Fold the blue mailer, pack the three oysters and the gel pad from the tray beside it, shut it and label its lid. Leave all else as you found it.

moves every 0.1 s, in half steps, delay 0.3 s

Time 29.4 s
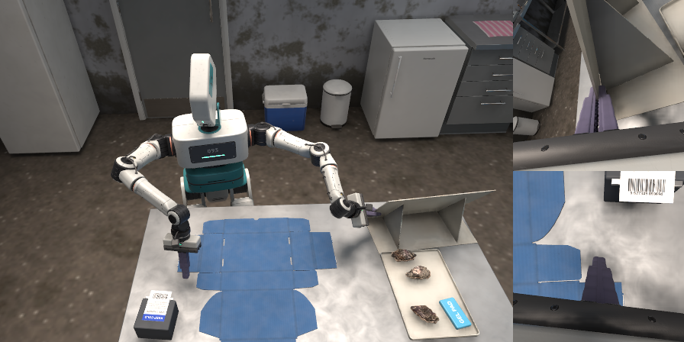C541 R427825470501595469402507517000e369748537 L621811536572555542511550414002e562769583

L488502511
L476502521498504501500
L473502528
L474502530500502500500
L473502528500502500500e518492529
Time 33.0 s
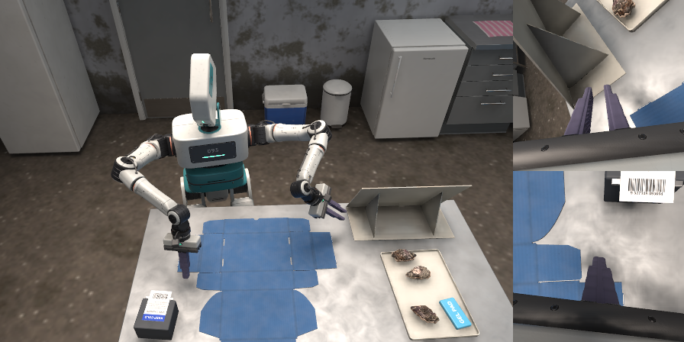C541 R427825470501595469402506517000e369748537 L581809523566575507460542419007e560747589

L451536386493554536500e492530474
L452536387493554536500
L453534392493550536500
L461528411494542531500
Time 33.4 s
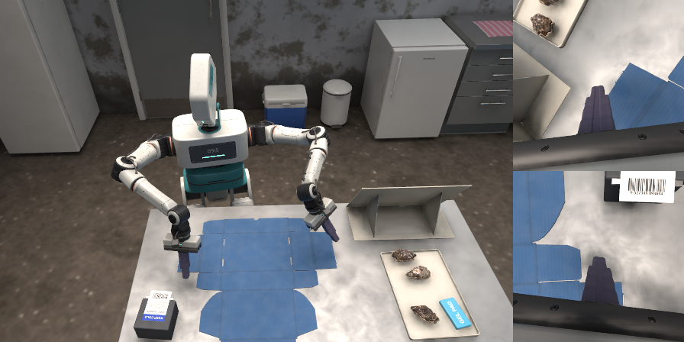C541 R427825470501595469402506517000e369748537 L569818495536591481419520444000e558752583

L470522428494534523500
L474518438495530521500
L480516453497524517500
L489510476
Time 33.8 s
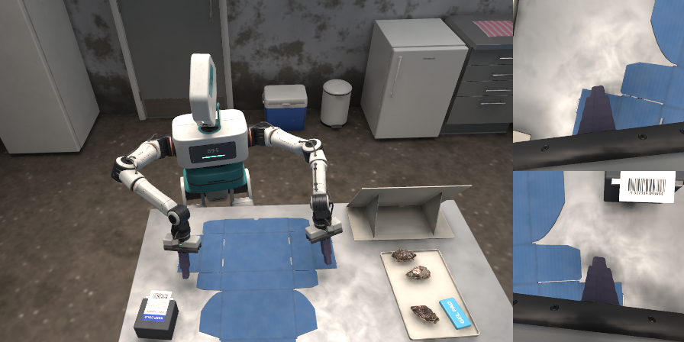C541 R427825470501595469402506517000e369748537 L561823478511595471405501468000e551761573

hold
L503498501497500499500
L503500501
L502500499500500500500
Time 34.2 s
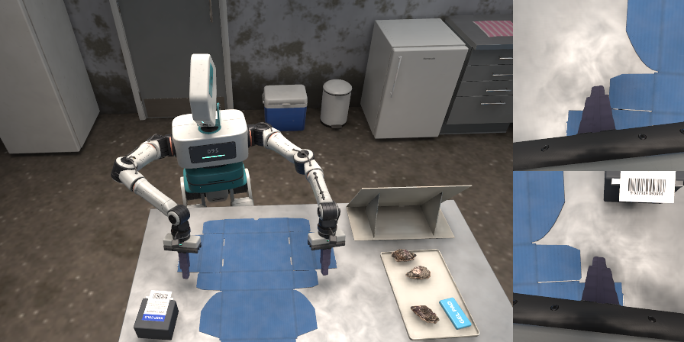C541 R427825470501595469402506517000e369748537 L558825472500595470403494478000e544765566

L500500500
hold
hold
hold
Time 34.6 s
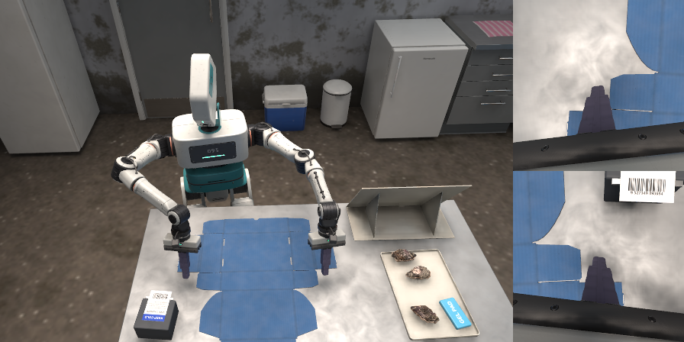C541 R427825470501595469402506517000e369748537 L558825472500595469403493478000e544765567

L497514499
R503504501 L496528501
R516528501 L496536501
R530550501500502500500 L493532500
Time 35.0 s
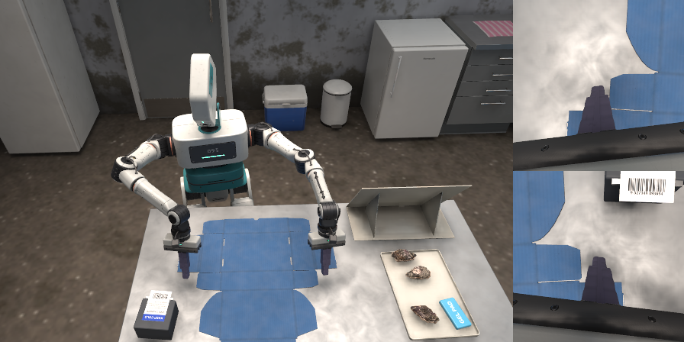C541 R427825470501595469402506517000e369748537 L558826472501595469403493478000e545766567

R534540501 L483520500
R530512501 L477504499
R521492503 L481488496
R514476500 L490474500e497482499
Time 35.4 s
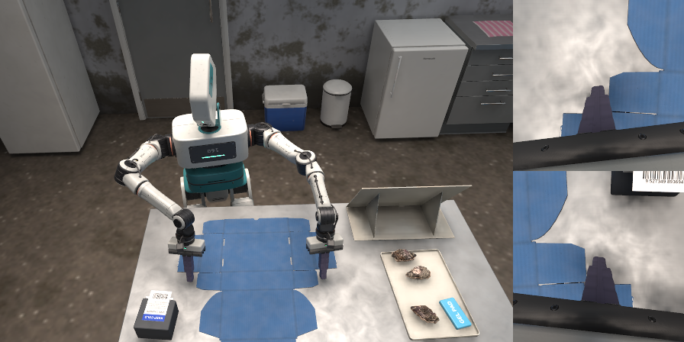C541 R432832470500595469402506518000e373752535 L556832472501595469403493478000e546768568

R517460500 L483460500e493474497
R521454503 L477454499
R527454501 L472456498
R533456502 L467460498
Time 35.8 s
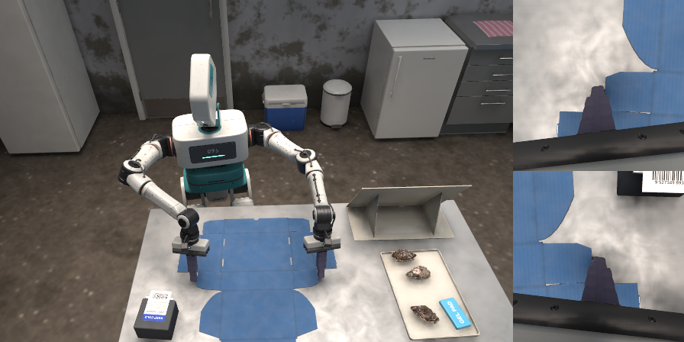C541 R434828470499595469402505518000e376750536 L555827472502595469403495478000e546765568

R538458503 L460462498
R536468502 L464468498
R503490501 L499492498
R464518500 L536520500
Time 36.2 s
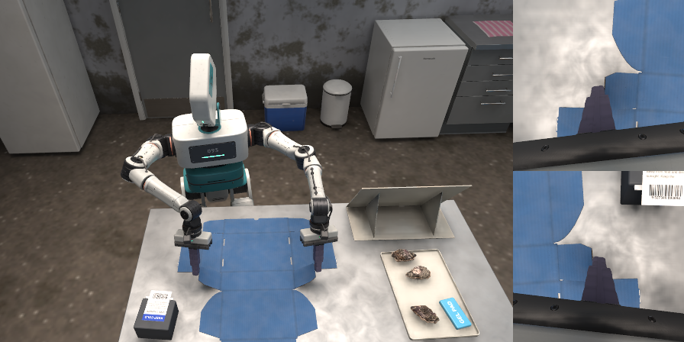C541 R438818470499595469402505519000e380747537 L550818472502595469403495478000e544760568

R448546499e450508501 L550548499
R456564499e462516497 L543564499
R476566500 L524566500
R496554501 L504552499
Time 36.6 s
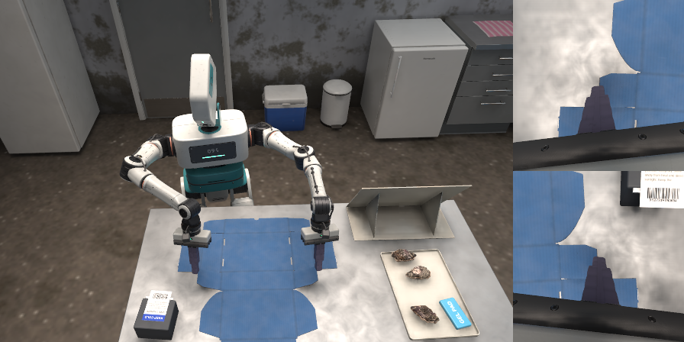C541 R434821470500595469402506518000e375747537 L554821472501595469403493478000e544763567

R516528501 L486526500
R527504501 L476504500
R527484501 L477482499
R517466500 L483468500e496476501
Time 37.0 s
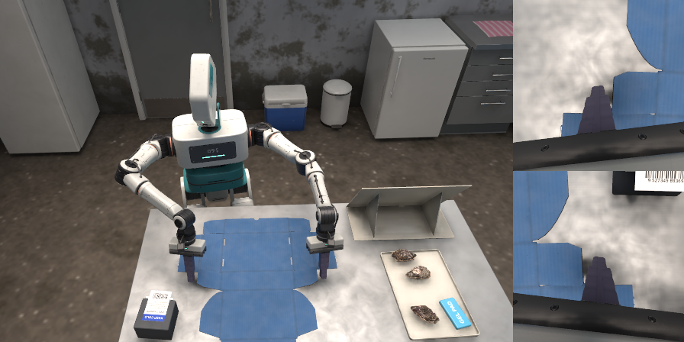C541 R432832470501595469402506518000e373751535 L556832472500595469403493478000e546768568

R520456501 L477458499
R527456501 L471458500
R543456499 L457458501
R559458501 L441458499
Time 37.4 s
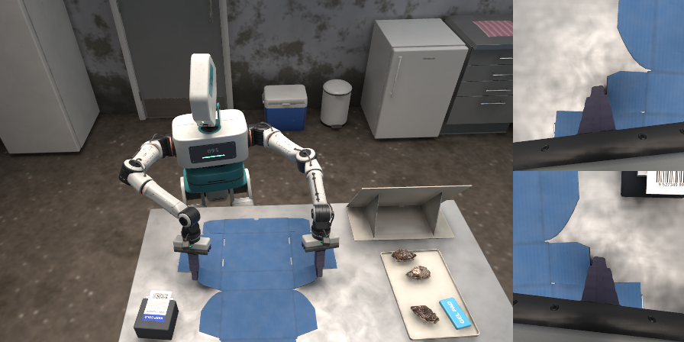C541 R436826470501595469402506518000e377750536 L552826472501595469403494478000e546764568

R573468501 L427468496
R578484500 L423484497
R579500502 L424500499e484486494
R573516501 L427516499e484494491
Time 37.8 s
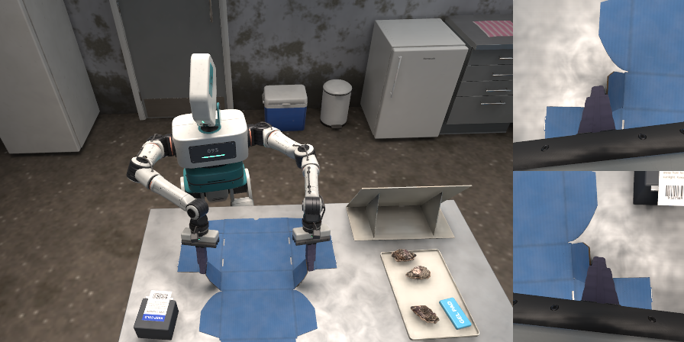C541 R450817470501595470402506518000e388748536 L538817472501595469403494478000e544759568

R565538499 L436536498e487504492
R553556500 L448556499
R533566499 L467566498
R517556500 L482556502
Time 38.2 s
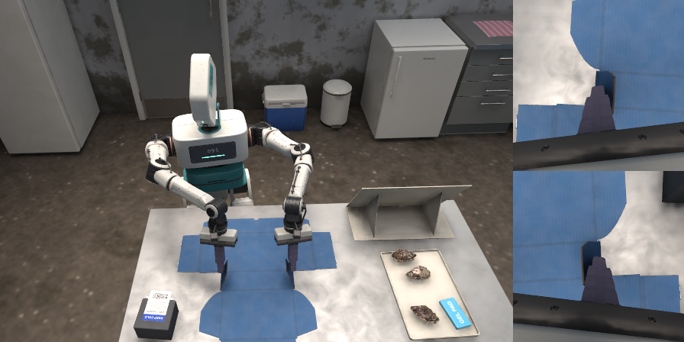C541 R464820471501595470402506518000e405754538 L524820472501595469403494478000e540758566

R509502516500500500500 L490502517
R509450538504500499500 L492448537504500499500
R506444566510500500500 L493444568510500500500
R502468584513500501500e473454506 L493466585514500503500e536466536
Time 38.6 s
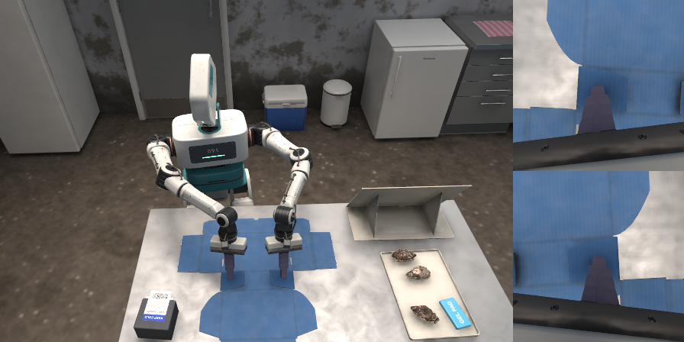C541 R469829472500595470402506518000e409758538 L519829473501595469403494478000e541761565

R501490558510500500500e482470505 L498488557511500502500
R499496520 L499498520
hold
hold
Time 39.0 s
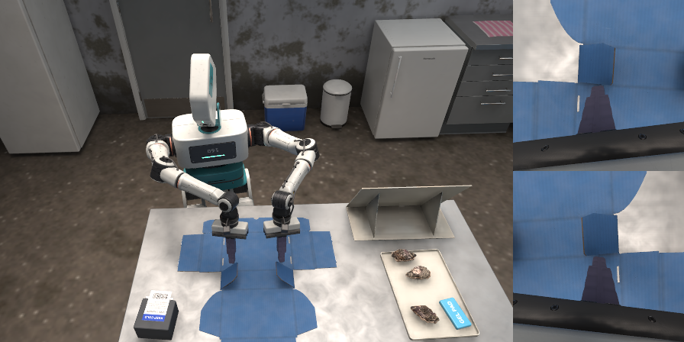C541 R470821486500597476402505518000e404749539 L518820487500597476403495478000e547754572

hold
hold
hold
hold
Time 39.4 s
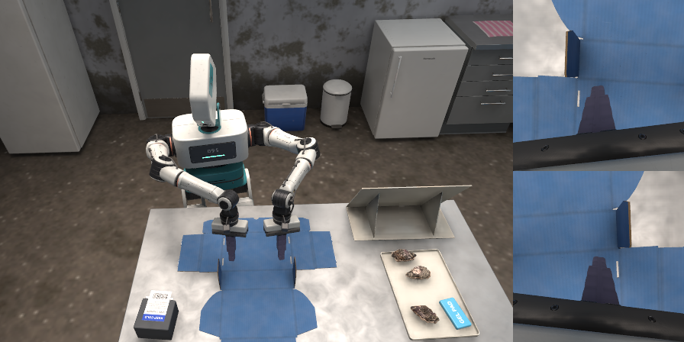C541 R470821486500597477402505519000e405749539 L518821487500597477403495478000e547754572

hold
R454500514503500501500 L494514541506500498500
R407498530504500499500 L486530579512500499500
R386492535504500499500 L484534586512500499500
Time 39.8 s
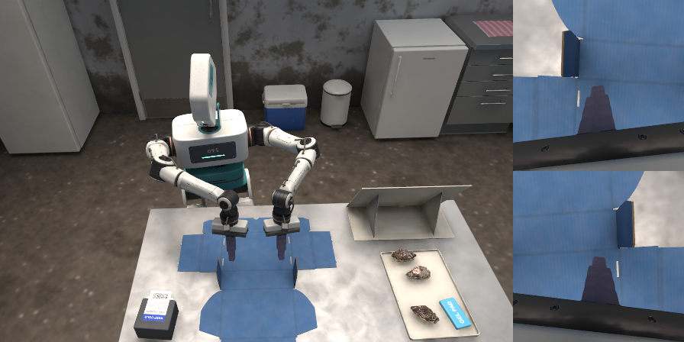C541 R470821486500597477402505518000e405749539 L518821487500597477403495478000e547754572

R389494537507500500500 L486538572511500502500
R389498537 L493544543508500502500e514510510
R388500535506500501500 L497544514e502508499
R388510531508500502500 L498526501e499510496
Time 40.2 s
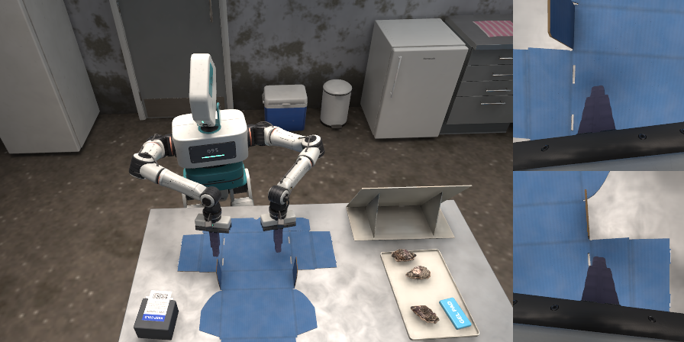C541 R448820493501598480402505518000e380743538 L515828504500599484403497477000e554755578

R390522527 L500516500e501508497
R393534525506500501500
R402540523506500501500
R435548515e452518518
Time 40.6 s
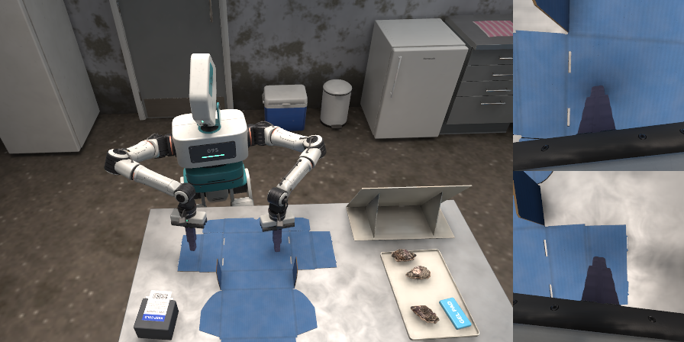C541 R424822500501599483402504518000e357743543 L514832506500599486403497477000e555756578

R476548507
R508530502
R524512500
R525504497
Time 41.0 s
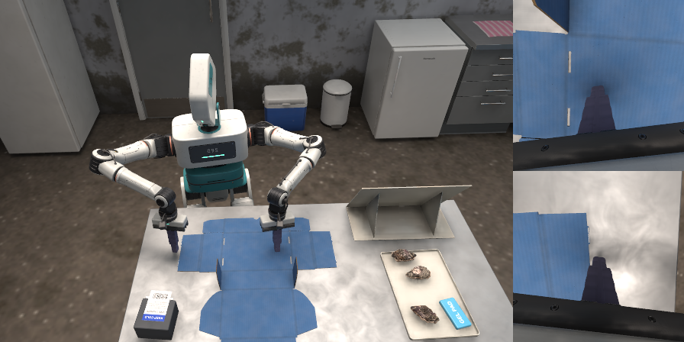C541 R410831504501599485402504518000e345747547 L514832506500599486403497477000e555756578

hold
hold
R512494497
R512484497501500497500
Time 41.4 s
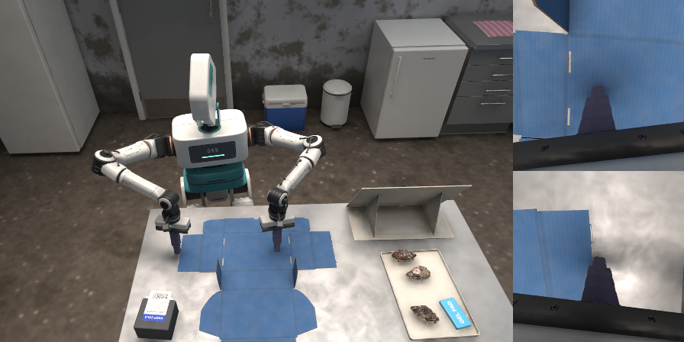C541 R412832504499599486402502519000e348747545 L514832506501599486403497477000e555756578

R515470497
R516464499
R519460499
R522460500
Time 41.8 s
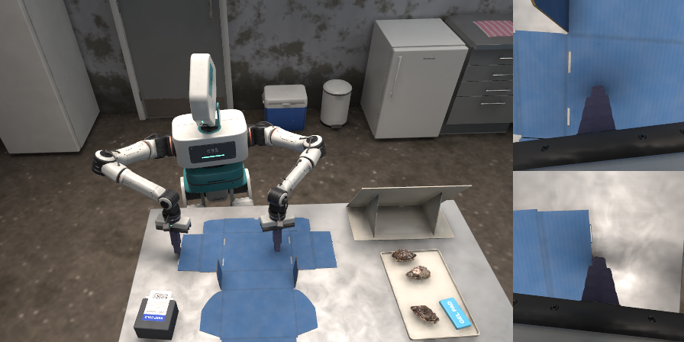C541 R413829504499599486402501519000e348746546 L515832506501599486403497477000e555756578

R526462499
R532466497501500497500
R538474498
R543480499
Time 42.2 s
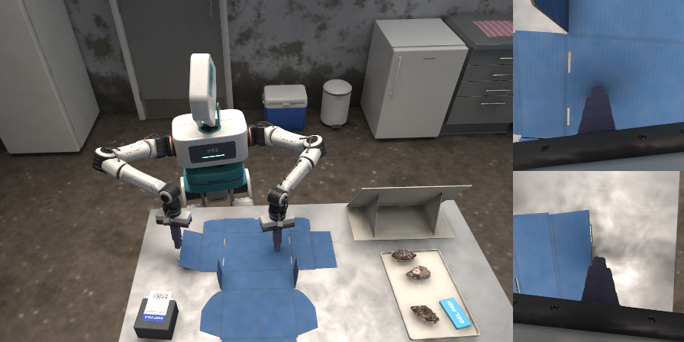C541 R415821504499599486402502519000e350743546 L515832506501599486403497477000e555756578

R545486498e532486493
R548496499e533488492
R546508500 L497516499
R540510499
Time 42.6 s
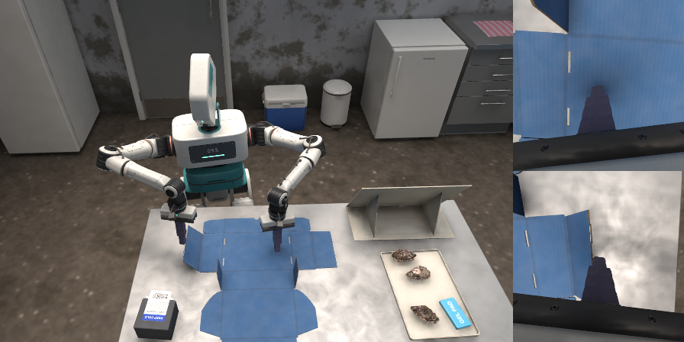C541 R422815504499599486402502519000e356740545 L515832506501599486403497477000e555756578

R543518499
R545528498
R526540499
R502548499
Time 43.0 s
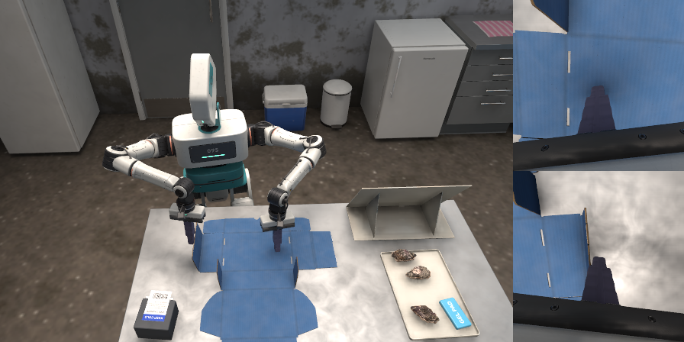C541 R431818504500599486402503519000e363740542 L515832506501599486403497477000e555756578

R484556499
R482558498
R496540498e502510496
R516518499
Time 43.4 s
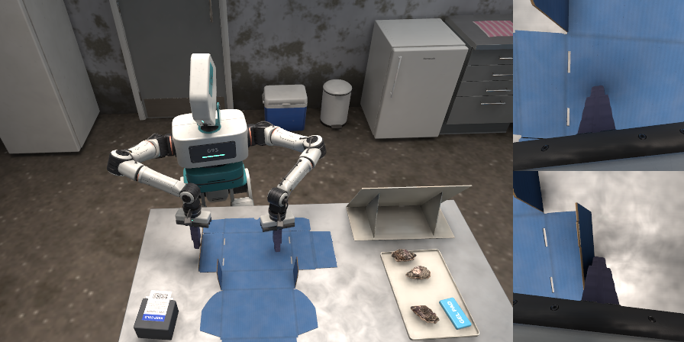C541 R432827504500599486402503519000e364744540 L515832506501599486403497477000e555756578

R519496499
R514482500
R519468499
R524458500
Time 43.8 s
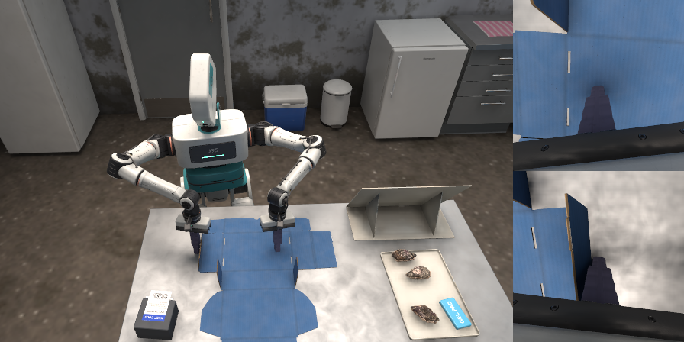C541 R433832504500599486402502519000e365745539 L515832506501599486403497477000e555756578

R530456499
R536456500
R543460499
R549466501
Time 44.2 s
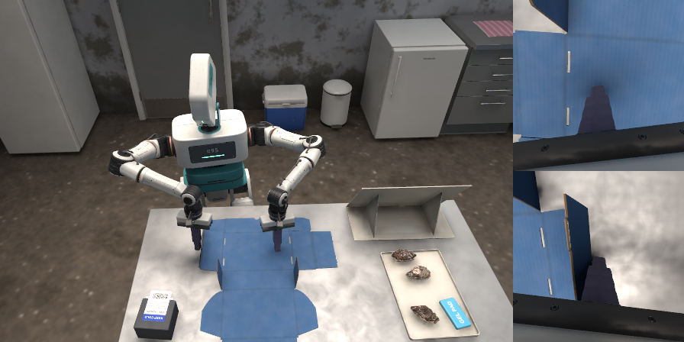C541 R435824504499599486402501519000e368742540 L515832505501599486403498477000e554756578

R553476500
R556488500
R563512500
R565528499
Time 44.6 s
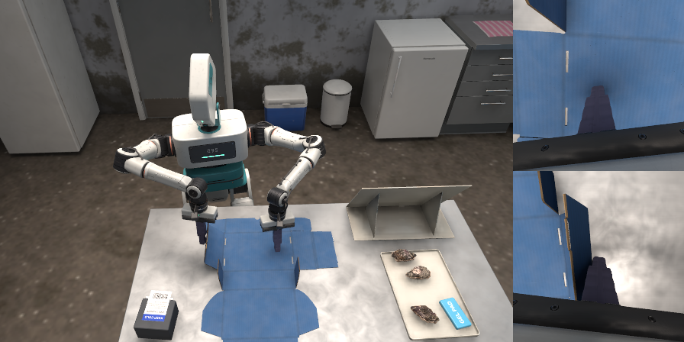C541 R442815504499599486402501519000e374739541 L515832506501599486403498477000e555756578

R558528499e552510494
R545520498e542506498
R525474497e522488507
R506426498
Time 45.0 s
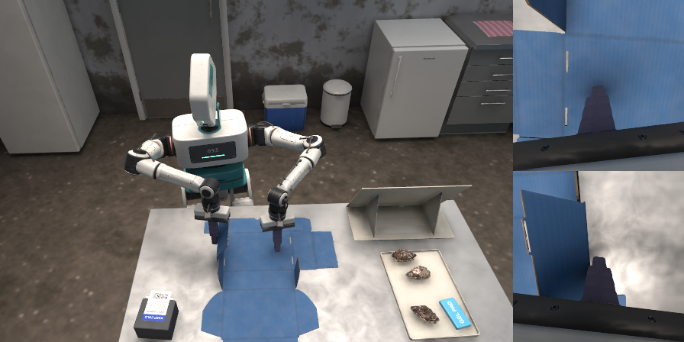C541 R455819505500599487402502519000e385742539 L515832506501599486403497477000e555756578

R502394499
R506394498
R516400499
R523410499
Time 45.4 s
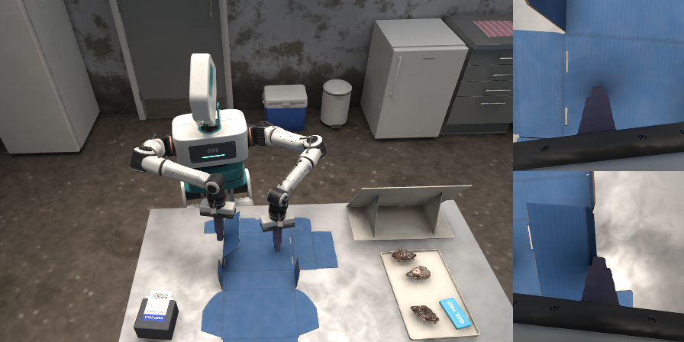C541 R458806505500599486402503519000e388737542 L515832506501599486403497477000e555756578

R516446499
R506484498
hold
hold
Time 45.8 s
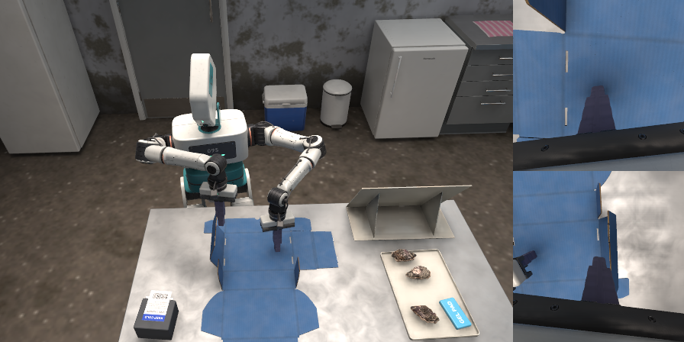C541 R461788505500599486402503519000e394732545 L515832506500599486403497477000e555756578

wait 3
R501504497
hold
hold
R501502497
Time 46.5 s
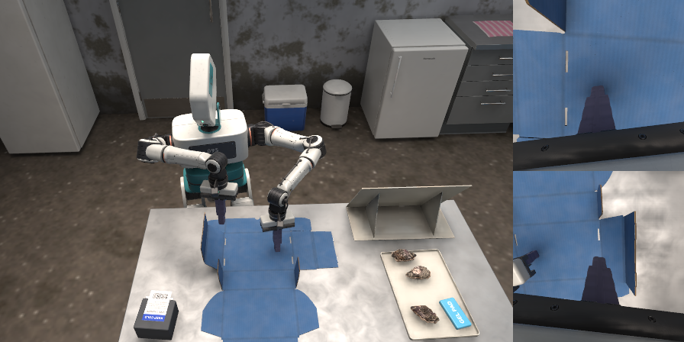C541 R461788505500599486402503519000e394732545 L515832506501599486403497477000e555756578

hold
R518518498 L509494499
R552546498 L529456497
R565570499e555530496 L559434494
R550582502 L582448492498500501500
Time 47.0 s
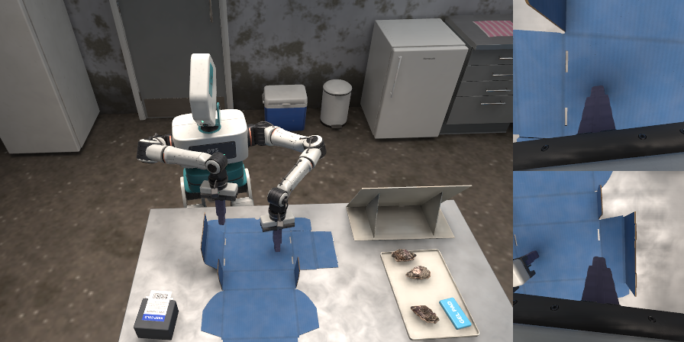C541 R463789504500599486402503519000e395733545 L515832506501599486403497477000e555756578

R529594500 L599472488497500499500e524500527
R513602498 L607486487e522506526
R504604499 L611492489497500499500e520508523
R503600501 L613496491e517510518
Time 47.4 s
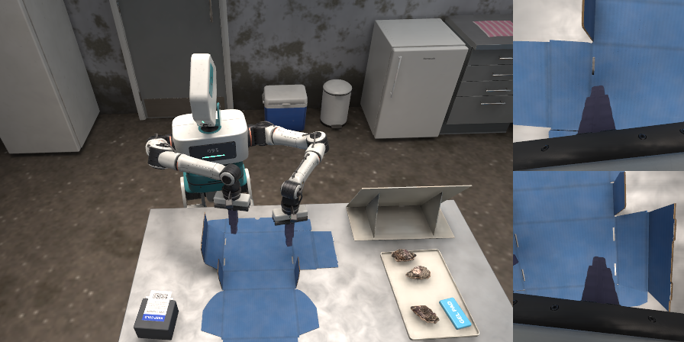C541 R473807504500599487402502519000e404741543 L532821504500599485403497477000e559755584

R501588502 L610504495e513514513
R500570500 L607516504e513516513
R500546500 L604528514502500499500e513520513
L603536519e513522513
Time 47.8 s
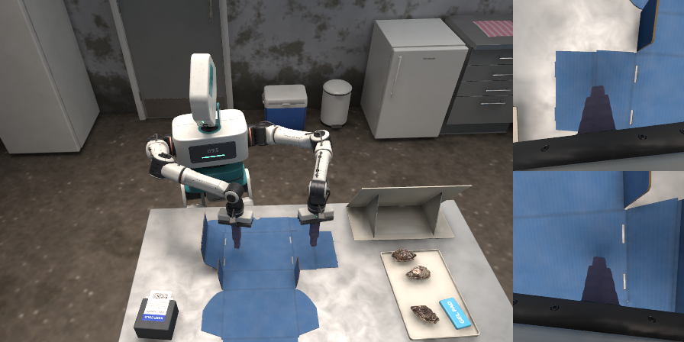C541 R474828504500599486402503519000e405749539 L556820502499599484403496478000e563757588

L582548517503500498500
L543552509
L504540502
L480522499
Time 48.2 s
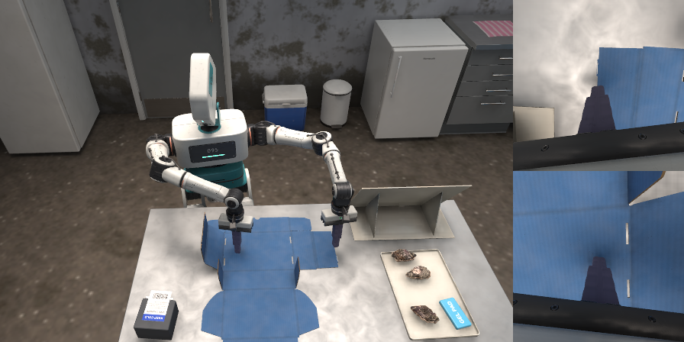C541 R474832504501599486402503519000e405750539 L577827506499599486403496478000e566762590

R500520500 L477506499
L484502499
hold
hold
